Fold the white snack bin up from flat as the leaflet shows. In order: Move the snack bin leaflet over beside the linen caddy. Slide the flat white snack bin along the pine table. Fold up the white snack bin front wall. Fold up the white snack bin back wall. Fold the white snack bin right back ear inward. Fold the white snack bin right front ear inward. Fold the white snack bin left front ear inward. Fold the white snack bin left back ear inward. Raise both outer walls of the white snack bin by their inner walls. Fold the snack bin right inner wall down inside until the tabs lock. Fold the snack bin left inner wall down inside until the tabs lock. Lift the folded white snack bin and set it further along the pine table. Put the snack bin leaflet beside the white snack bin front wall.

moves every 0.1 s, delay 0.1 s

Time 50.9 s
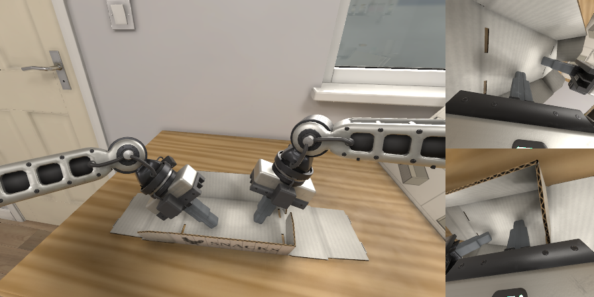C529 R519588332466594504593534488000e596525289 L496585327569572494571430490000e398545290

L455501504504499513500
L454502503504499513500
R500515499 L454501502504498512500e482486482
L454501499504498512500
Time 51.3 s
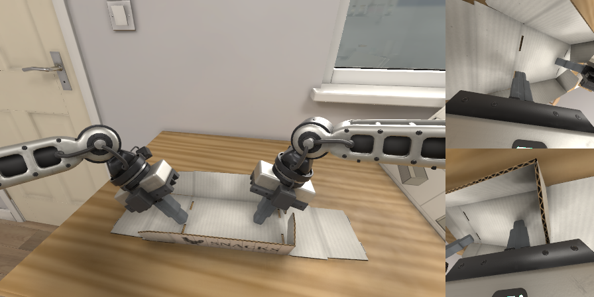C528 R519588332466594505593535489000e597525289 L475584329554584501584447488000e388538282

L457502490503499513500
L463502480503499513500
L476502469504499513500
L490504462503499513500
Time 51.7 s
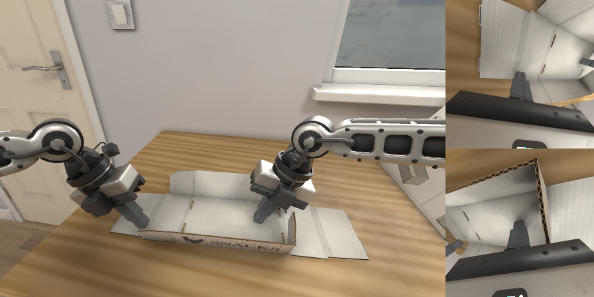C528 R519588332466594505593535489000e597524289 L459584324539592507592462487000e382535274

L511505468503499513500
L525505482503499512500
L523504505502499507500
L513502526
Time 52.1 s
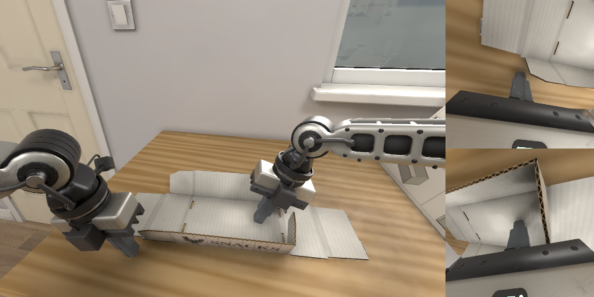C528 R519588332466594505593535489000e597524289 L461585311521597513597481487000e383533276

L509500535498500500500
L511497536e520496521
L518496531496501500500e525494524
L525497525494501500500
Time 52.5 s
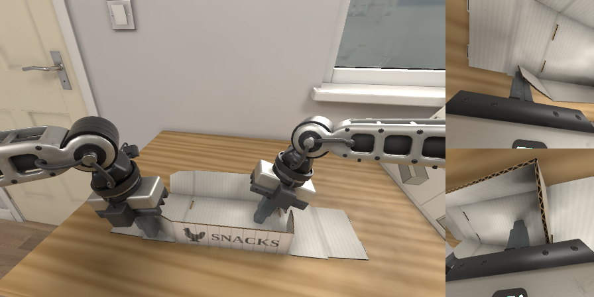C528 R519588332466594505593535488000e597524289 L467586323519597512598483488000e392533286

L531498514494501501500
L533499504494501501500
L530501494494501500500
L525503487494501500500
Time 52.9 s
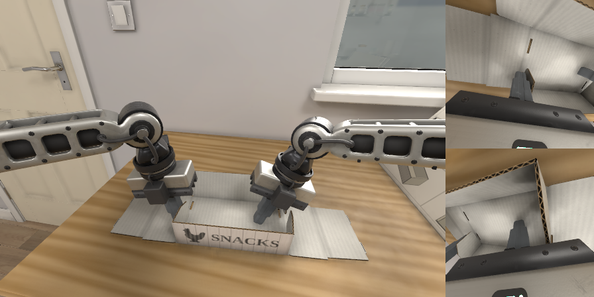C528 R519588332466594505593535488000e597524289 L479584330517598503598483488000e405532296

L518504485495501501500
L512504486496501500500
L506503491497501500500
L502502495
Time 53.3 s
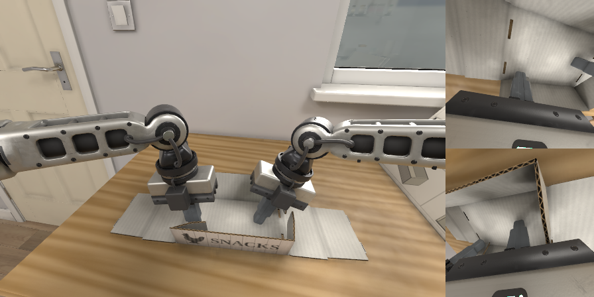C528 R519588332466594505593535489000e597524289 L488585323517598495598483487000e412532300

hold
hold
L500502501
hold
hold
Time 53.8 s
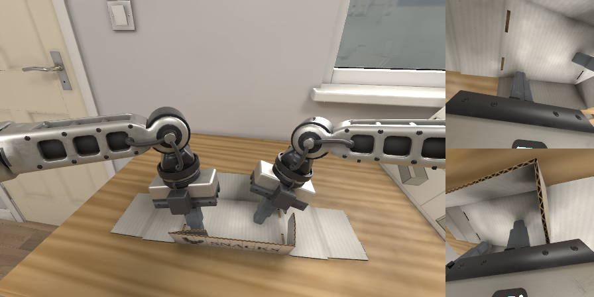C528 R519588332466594505593535489000e597524289 L488585322517598494598483487000e412532300

hold
L500502502
hold
L500502502
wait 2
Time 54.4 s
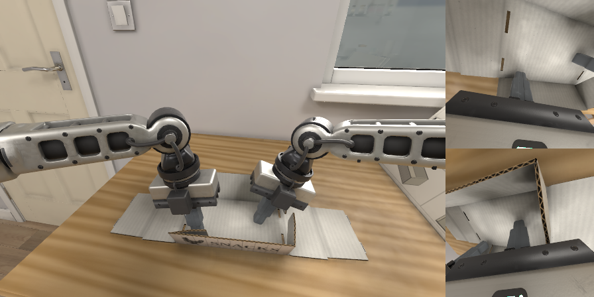C528 R519588332466594505593535489000e597524289 L488586322516598494598483487000e412532300

L497499522
L492497542
L481498544500499500500
L470499536501499499500
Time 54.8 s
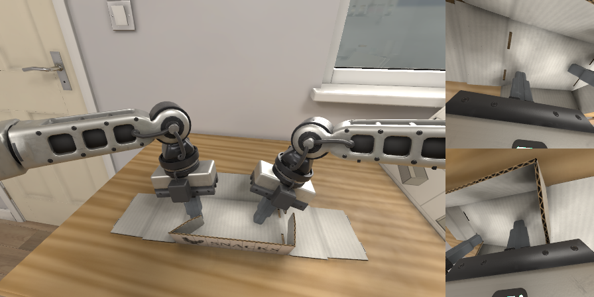C528 R519588332466594505593535489000e596524289 L486585333516598494598483487000e414533301

L460500526e482497491
L455501519501500500500
L457502523
L465503531501500500500
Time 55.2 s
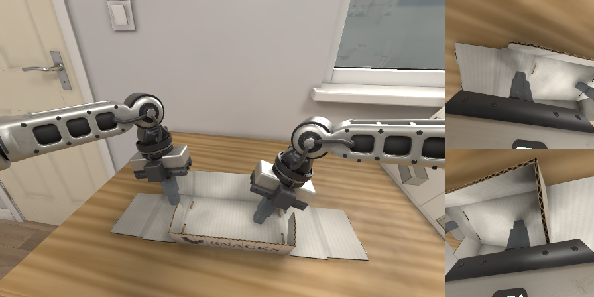C528 R519588332466594505593535489000e597524289 L468584344517598496598482488000e406532297

L481504540
L498504544501500501500
L519505534
L531506517501499500500
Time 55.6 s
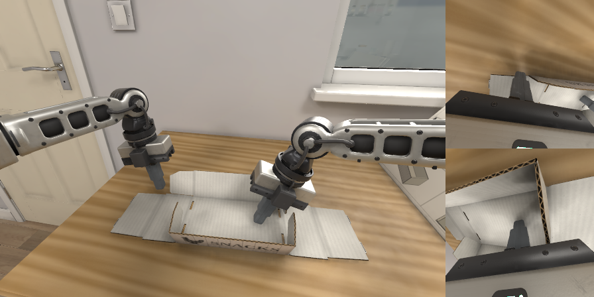C528 R519588332466594505593535489000e597524289 L461585359517598496598482487000e413533300

L522506494
L506503475501500500500
L500500466
L503498464
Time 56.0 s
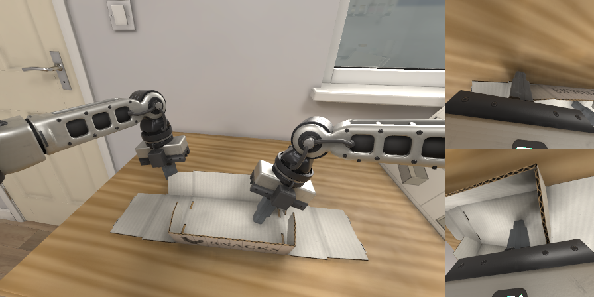C528 R519588332466594505593535488000e597524289 L469586355517598498598483487000e412534300

L511496468
L519496473
L527498482
L531500491
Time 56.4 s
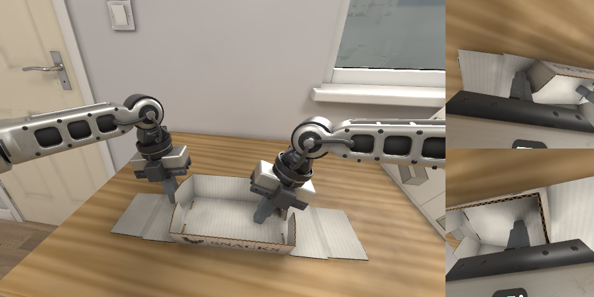C528 R519588332466594505593535489000e597524289 L475585342517598498598483487000e410533299

L532502501e524495511
L529503508e526496511
L521503512e521501508
L514504512
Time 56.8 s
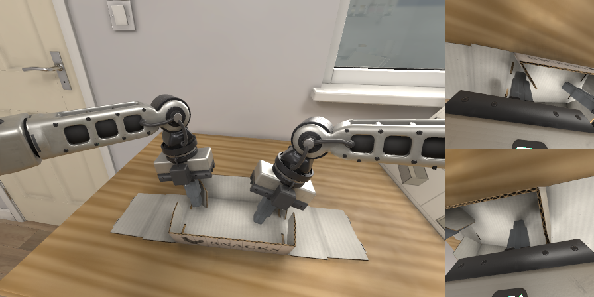C528 R519588332466594505593535489000e597524289 L487585342517599498598483487000e418532303

L508503510
L504503507
hold
hold
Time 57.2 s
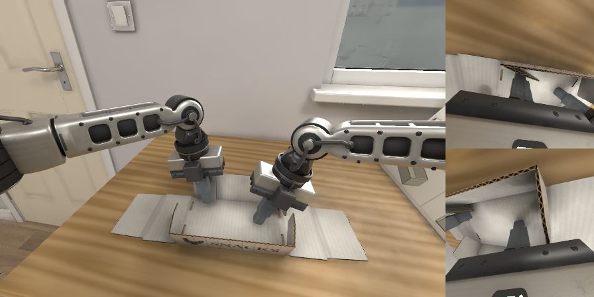C528 R519589332466594505593535489000e596525289 L491586345517598498598483487000e423533305

hold
R500512499 L501498482
R500508499 L502492466
R500502499 L499478472500501501500
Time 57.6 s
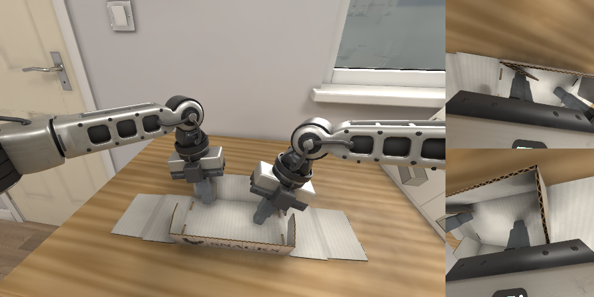C528 R519589332466594505593535488000e596525289 L491586342517598498598483487000e422533304

R500492499 L495466487500501502500
R503476497499500498500 L487462496500500502500
R507462494500500496500 L478466500500500503540
R513459494499500494500 L469478503500500503540
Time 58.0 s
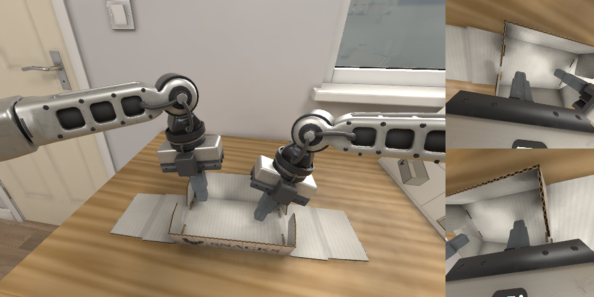C529 R520581331468595504594532488000e597520287 L487571334515599498598485487002e416524300

R520463495499500494540 L462489506500500502540
R529474496499500494540 L458498506500500502540
R538486495499500494540e517492483 L458502505500500503500
R543495494499500494540e520496480 L459508505500500503500e478501487
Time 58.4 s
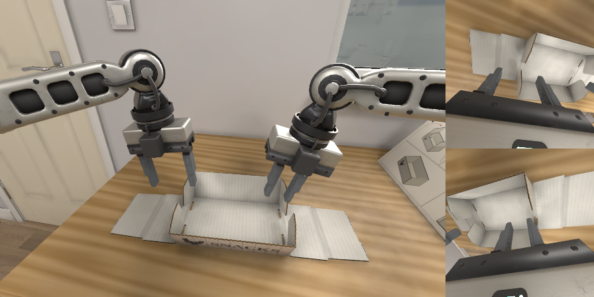C529 R528568329476597503596525488041e600515284 L473566336512599499598488487081e408524297

R544501494499500495500e521501480 L461515506500500502500
R543508494499500494500 L469525504500500502500
R541514495499501494500 L477534503500500503500
R533524496499501494500 L485539502501500503500
